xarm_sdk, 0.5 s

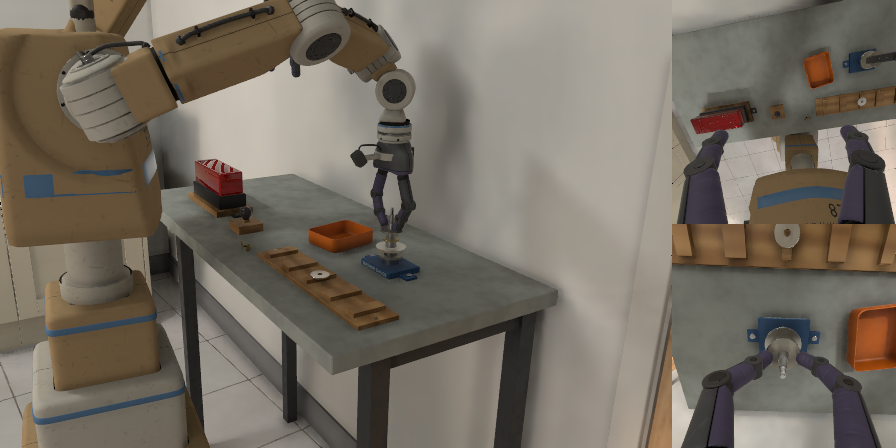R 502 -207 91, 0 0 -100, -12 99 0, 26, tips 0 -21 146, 0 22 147. L 401 81 345, 0 0 -100, 0 -100 0, 126, tips 0 75 146, 0 -74 147. Base. Camera -38 -1162 437, 39 87 -31, 91 -41 1
right.set_servo_cartesian([501.6, -207.1, 91.3, -179.9, 0.1, -173.3])
right.set_gripper_position(175)
right.move_thumb(0.0, -20.8, 145.8)
right.move_index(0.0, 21.8, 146.6)
left.set_servo_cartesian([400.9, 81.5, 345.4, -179.9, 0.2, 0.0])
left.set_gripper_position(850)
left.move_thumb(0.0, 74.5, 146.0)
left.move_index(0.0, -74.1, 146.5)
base.move(0.0, 0.0, 0.0)

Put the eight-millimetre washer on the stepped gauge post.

right.set_servo_cartesian([501.4, -207.3, 91.5, -179.8, 0.1, -173.3])
right.set_gripper_position(301)
right.move_thumb(0.0, -31.7, 145.5)
right.move_index(0.0, 30.4, 146.3)
left.set_servo_cartesian([400.9, 81.5, 345.3, -179.9, 0.1, 0.0])
base.move(0.1, 0.0, 0.0)
